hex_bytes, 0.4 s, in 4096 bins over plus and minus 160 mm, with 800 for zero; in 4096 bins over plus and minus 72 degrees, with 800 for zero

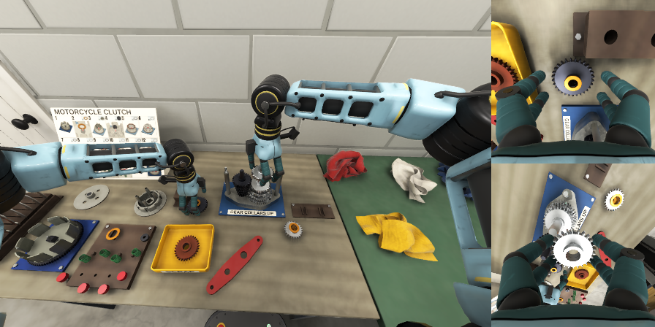R 51 355 324, 0 100 0, 39 0 -92, 52, tips 19 -34 131, 19 34 131, -19 34 131, -19 -34 131. L -179 510 324, 0 100 0, 5 0 100, 78, tips 19 47 131, 19 -47 131, -19 -48 131, -19 47 131. Base. Head -2 45. Camera 561, 0 70 71, 100 0 0

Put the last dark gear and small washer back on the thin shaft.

8806AF8ED806804914AB88008008008008008008008008008008008008057FC8D88008008004D2800800800800800800800800800800800800800800800800800
